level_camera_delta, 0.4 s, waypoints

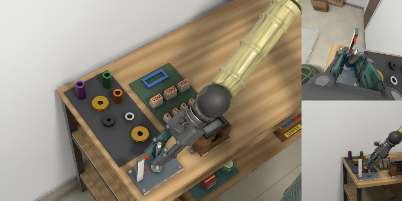R 69 1102 591, -62 71 -34, -48 1 88, 28. Camera 1197, 4 82 58, 100 -4 0

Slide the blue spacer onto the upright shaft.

R500542501500500500472
